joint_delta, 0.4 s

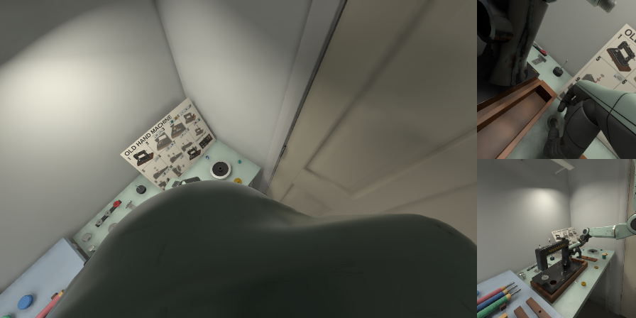R joints -10 -7 91 24 -54 -43, 472 155 22, 0 0 -100, 72 69 0, 23, tips 22 27 129, 22 86 131, 8 52 90, -14 48 80. Torso joints 821. Base. Camera 90 -23 982, 43 -17 -88, -36 -93 0

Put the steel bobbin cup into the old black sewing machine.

R499504475504519491500t500500500i501499499m500500500r500500501 B500500500
